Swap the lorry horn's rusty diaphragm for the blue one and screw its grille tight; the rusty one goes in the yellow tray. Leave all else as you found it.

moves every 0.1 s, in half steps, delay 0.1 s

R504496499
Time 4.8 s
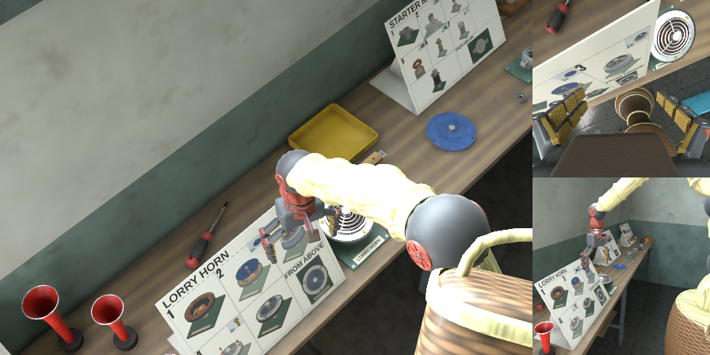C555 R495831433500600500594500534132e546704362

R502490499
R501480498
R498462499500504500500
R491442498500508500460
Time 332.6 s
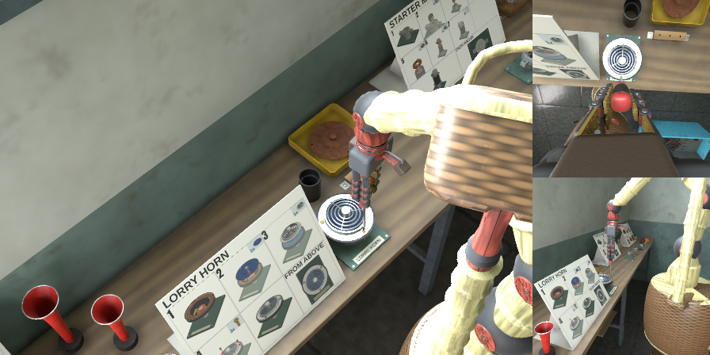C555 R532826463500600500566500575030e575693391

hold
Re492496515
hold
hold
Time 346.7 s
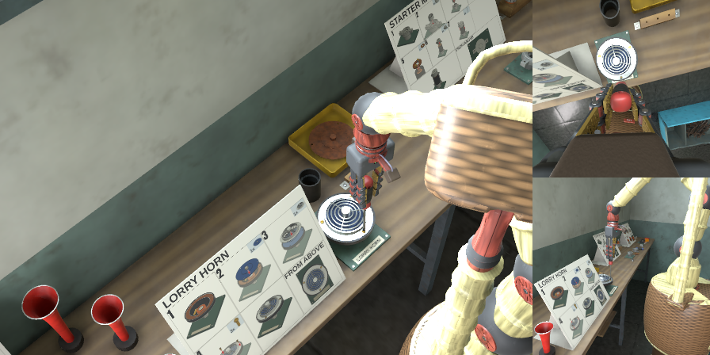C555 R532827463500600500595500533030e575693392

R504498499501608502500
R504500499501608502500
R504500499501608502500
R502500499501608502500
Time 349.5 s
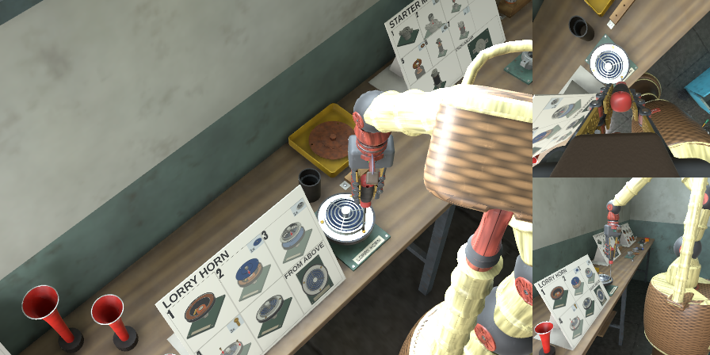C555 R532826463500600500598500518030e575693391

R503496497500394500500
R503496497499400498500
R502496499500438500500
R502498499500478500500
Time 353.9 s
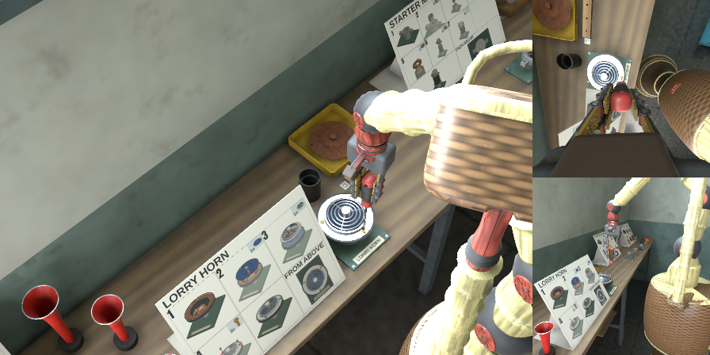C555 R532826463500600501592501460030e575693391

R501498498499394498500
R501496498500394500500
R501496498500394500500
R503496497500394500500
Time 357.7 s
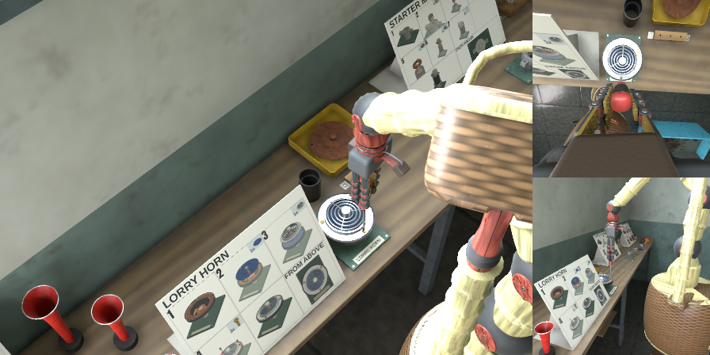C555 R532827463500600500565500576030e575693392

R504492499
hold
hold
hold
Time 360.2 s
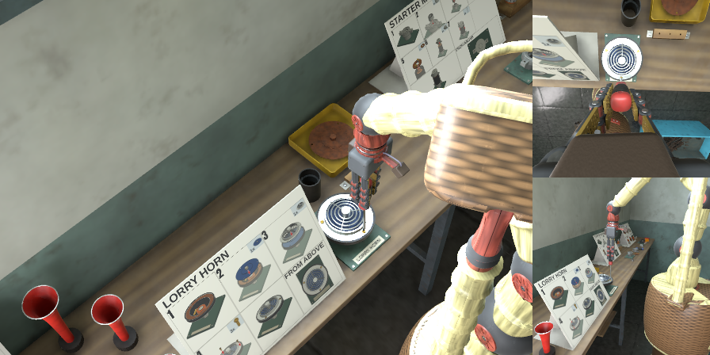C555 R532828463500600500578500563030e574693392

R504500499499594502500
R504500499501594502500
R502500499500588500500
R502500499498558501500
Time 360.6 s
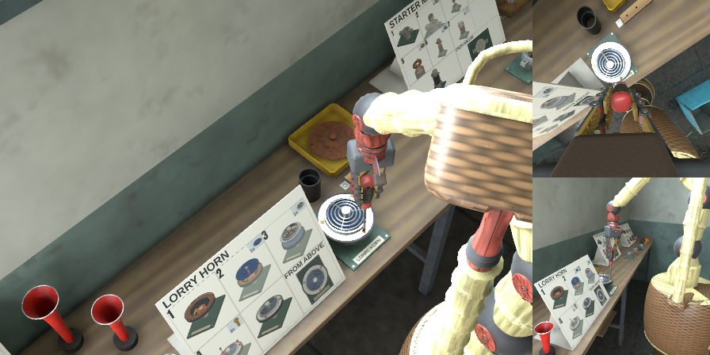C555 R532828463500600500600500509030e575693392

hold
R504500499501508502500
hold
hold
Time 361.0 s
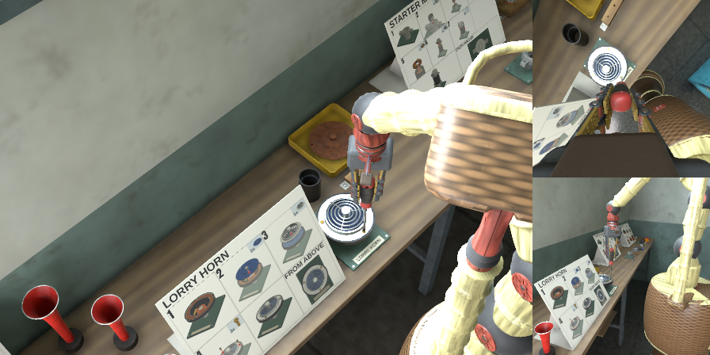C555 R532828463500600500599500485030e574693393

R502498499501502502500
R502496499500500500500
R502488499501498502500
R502476501501496502500
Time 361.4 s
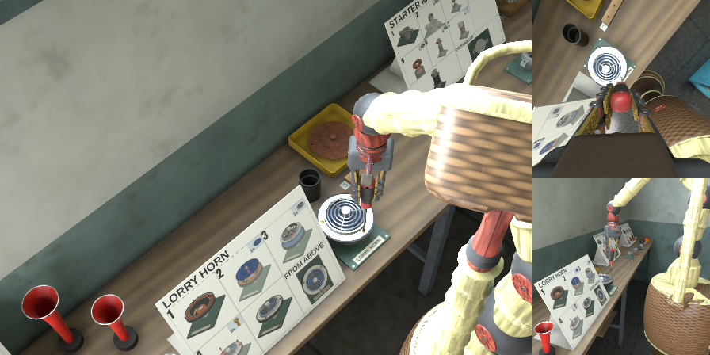C555 R532828463500600500599500486030e574693393

R505458511505502505500
R508450523510514508500
R513458540514528513500
R516464560518540520500
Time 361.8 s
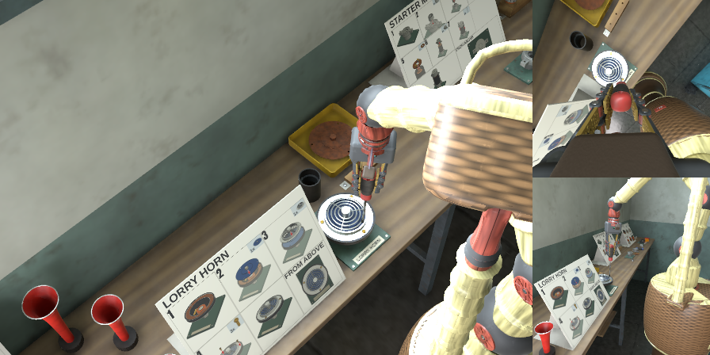C555 R533820466496600505598505480030e579691387

R518474574521548525500
R518482576522552529500
R519488578521552534500
R517490578520552536500
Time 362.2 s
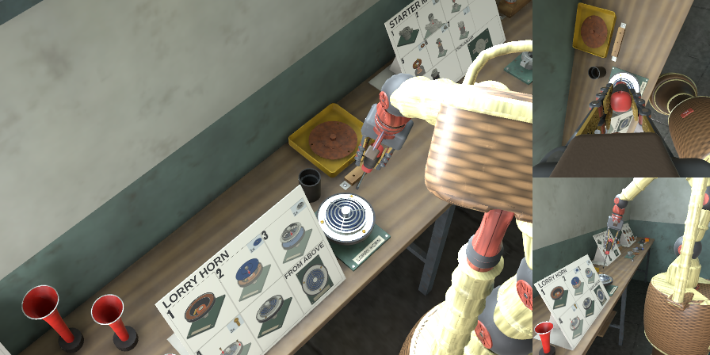C555 R536816480484596521585524453030e581691386

R517494580517550539500
R515498581515548541500
R517500580513546542500
R516504576511544542500
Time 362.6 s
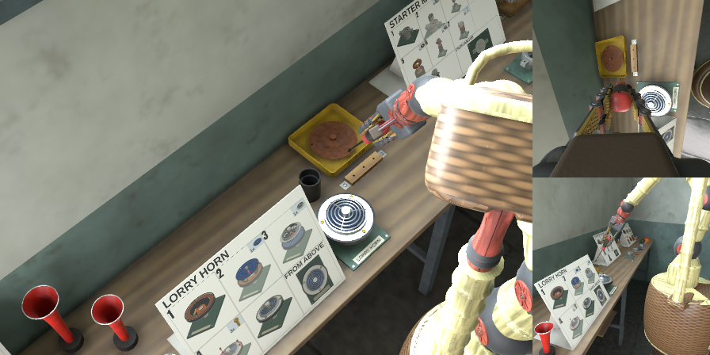C555 R539815498469586541552551431030e583693389

R520510573510540545500
R524516572509538547500
R536530565507536548500
R552546556507532548500
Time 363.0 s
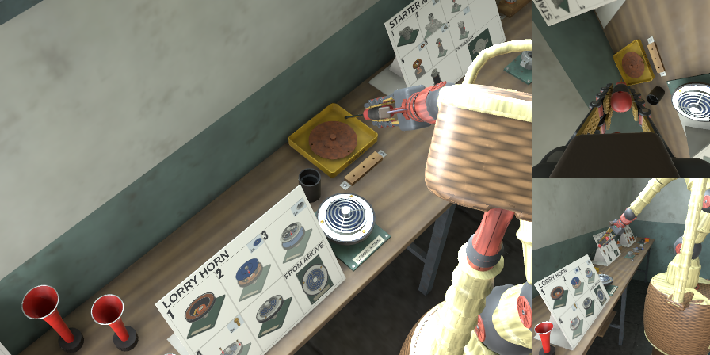C555 R544819516457569558504566425030e585710394

R572564545507530550500
R586574535505528550500
R588582520503526549500
R587588508501524549500
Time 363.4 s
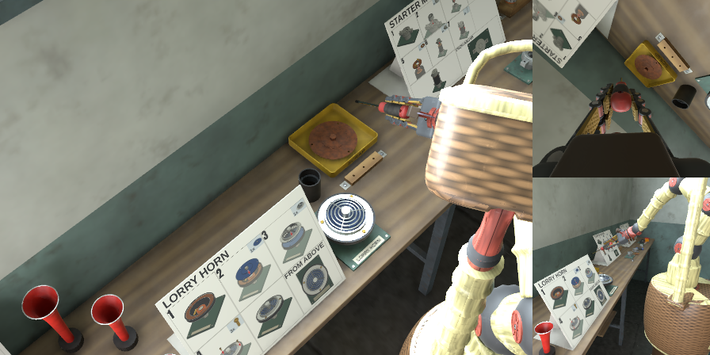C555 R559833526449550570465562430030e591729402

R582592488501522551500
R576594467501518551500
R569594450501516551500
R562592440499512550500e566582577
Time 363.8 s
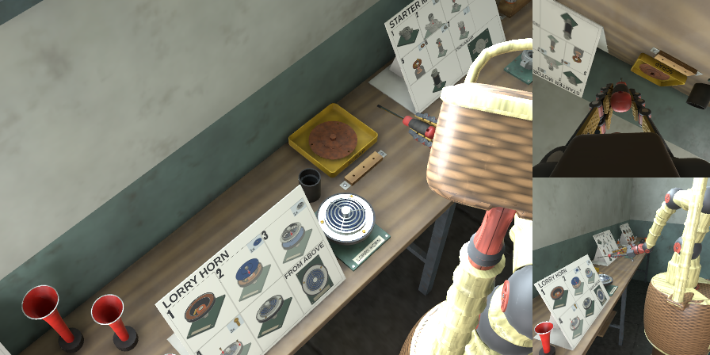C555 R576853522444529578435544437030e601747414

R553590442497508544500
R542588449500506537500
R527580462500504525500e545592546
R514570475500504515500e539568554
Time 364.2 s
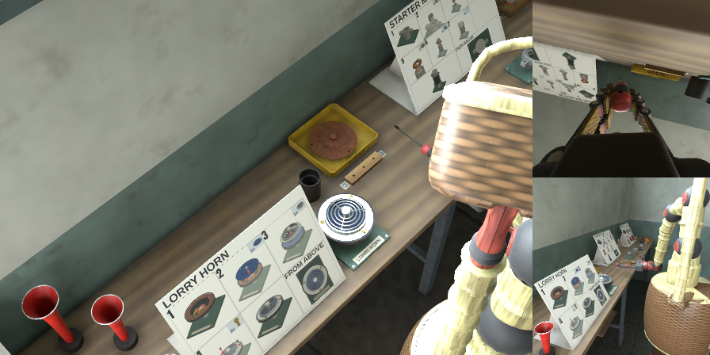C555 R587872511442512581422521441030e614767426

R505552488498502507500e529548552
R500536494e519532540
R499520498e512520528
R499510498e507512519
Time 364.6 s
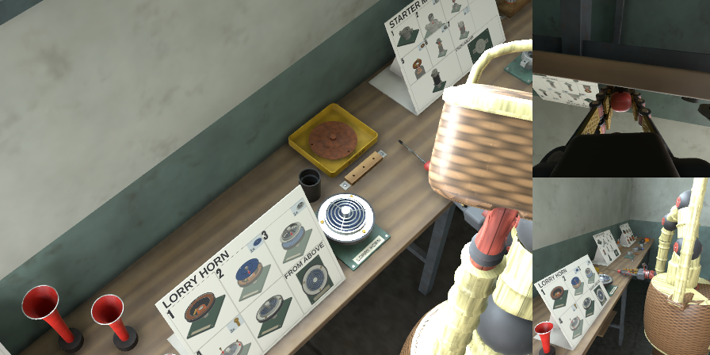C555 R589883510443510581420517442030e619774434

Re503506512
hold
hold
hold
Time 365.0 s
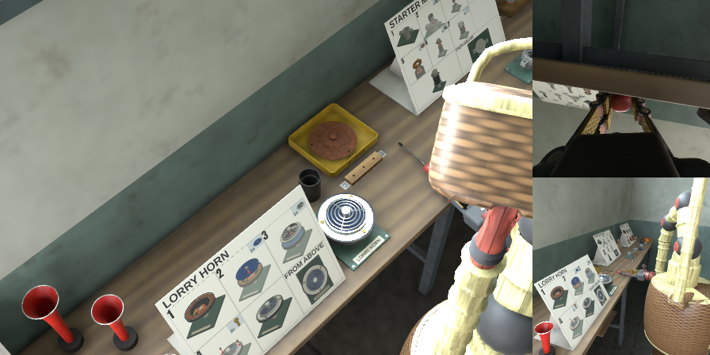C555 R589884510443510581420517442030e620774435

hold
R497496497
R495496497
R495496497
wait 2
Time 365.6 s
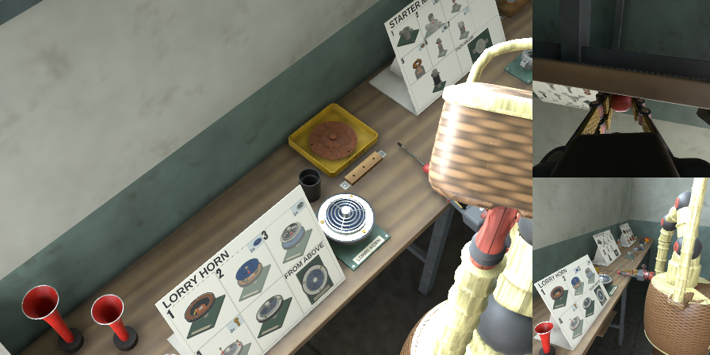C555 R588884509443510581420517442030e619774435

R499496498502500499519
hold
hold
hold
hold
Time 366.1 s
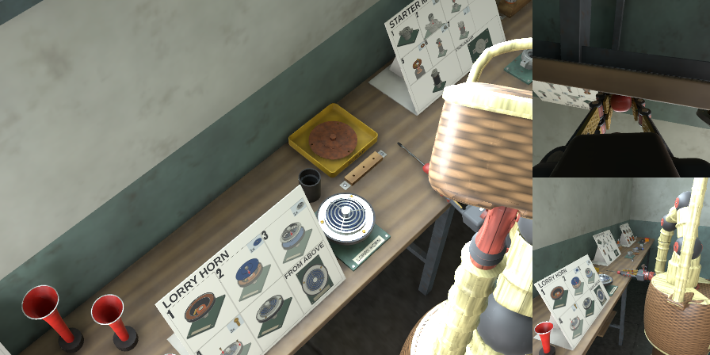C555 R588884510443510581420518442032e619774435

hold
hold
hold
hold
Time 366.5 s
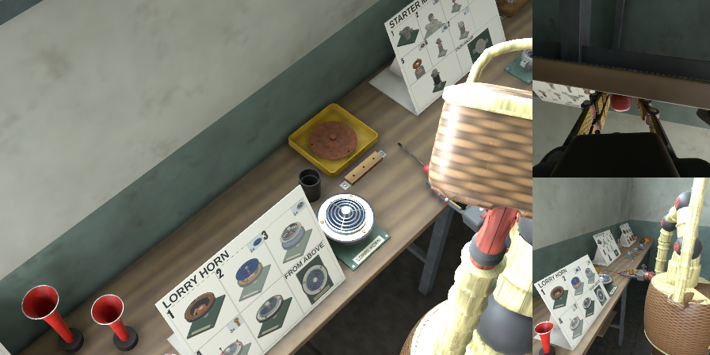C555 R588884510443510581420518442049e619774435

hold
R500486494
R504476491
R508460490501500496500
R508450490503498487505
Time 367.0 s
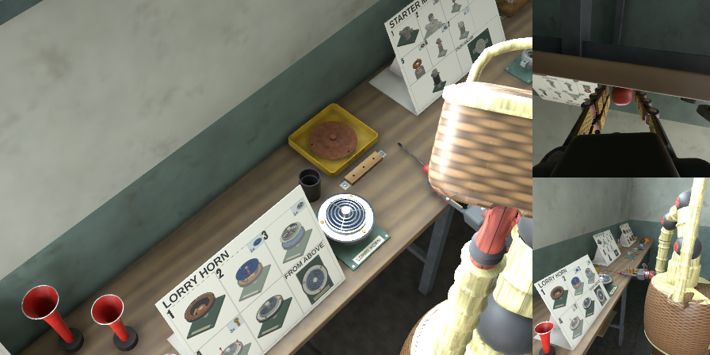C555 R589880508443510582421519442049e620770434

R507444494504494470500
R506446500508492452500
R506454509511486435500
R503464512512478422500
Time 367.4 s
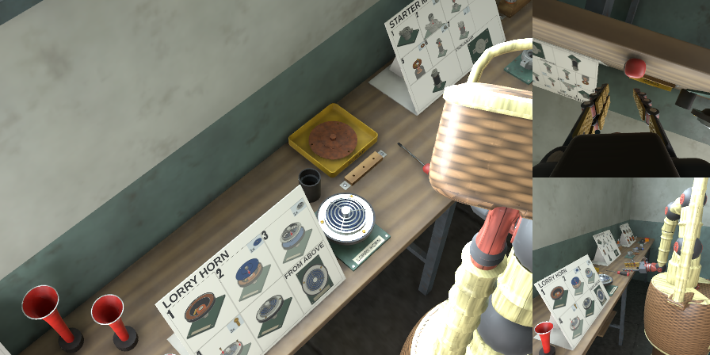C555 R591869508444526579435546440052e615752426

R504466515513472418500
R505466517511468418500
R502466516510462421500
R504466515508458421500
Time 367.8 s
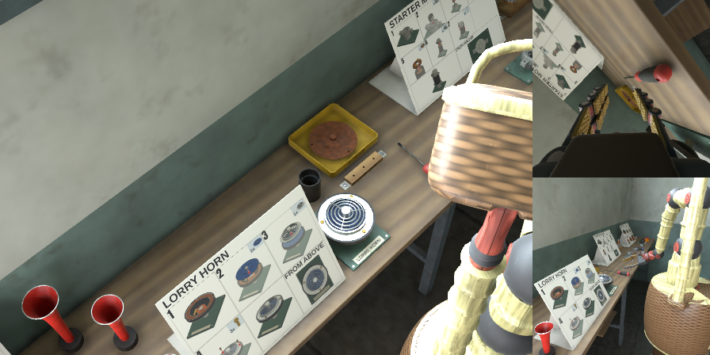C555 R591863512450552570489576436054e607736417

R504466515504452424500
R504466515504448429500
R503470512500444432500
R501476504499440434500
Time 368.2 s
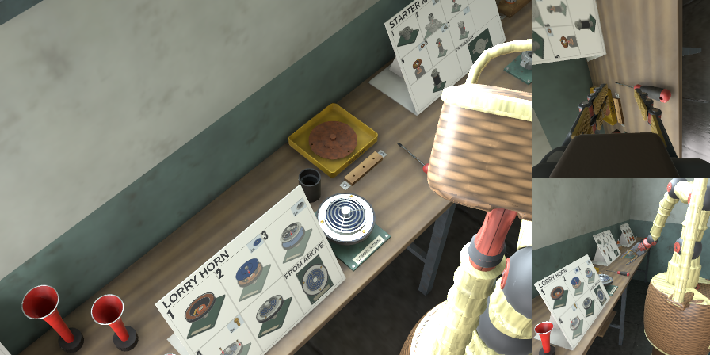C555 R593857515461575554552566446054e601724414

R499486496496436439500
R494500487493434444500
R489512482490432447500
R487520481485428450500
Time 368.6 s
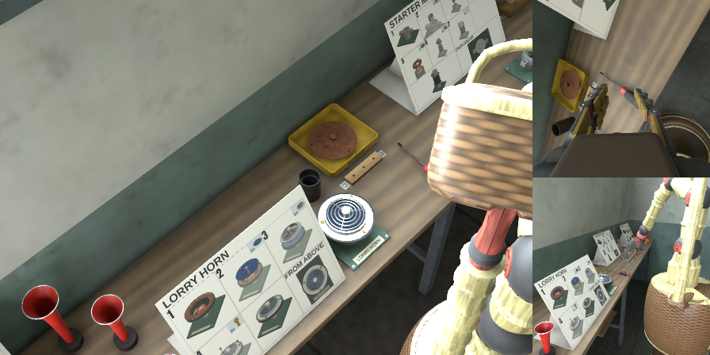C555 R592856514476591535593532482054e597716420

R483526484482426455500
R482530488479426460500
R483536490479428466500
R485538492478436473500
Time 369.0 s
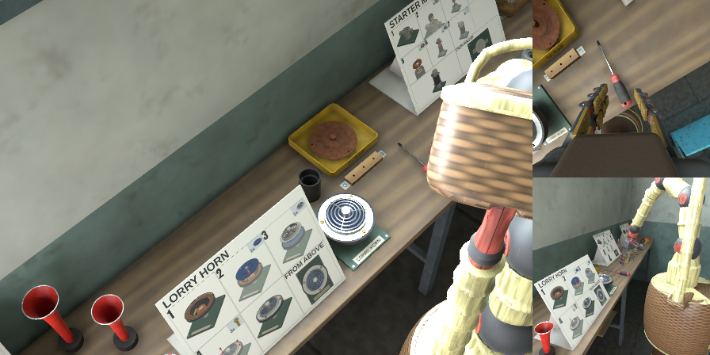C555 R589863513491599512594504534054e591718432

R487538491480452480500
R492534494486468487500
R496528493494484493500
R498518494499494498500
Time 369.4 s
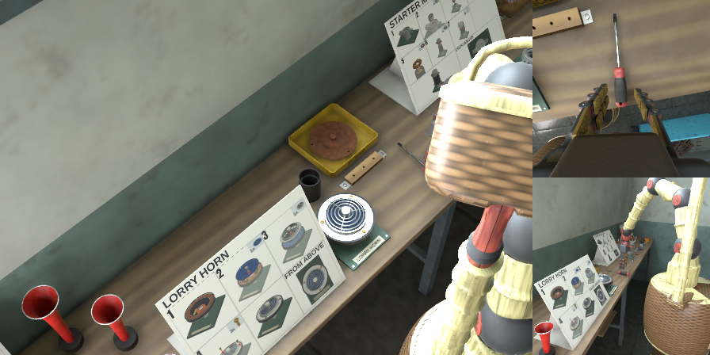C555 R587871512500600500582500557054e587724440

R499508496
hold
hold
hold
hold
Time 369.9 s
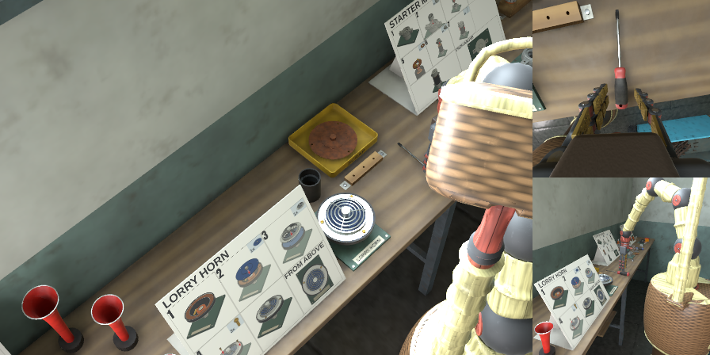C555 R587872512500600500582500557054e587725441

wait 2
R499502498
R499510498
R499524498500498500500
R498534501
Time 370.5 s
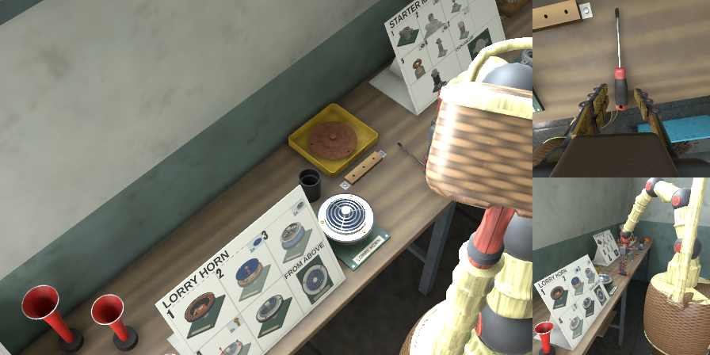C555 R587875512500600500582500558054e587727442

R499538498
R499534498
R499520498
R499508498
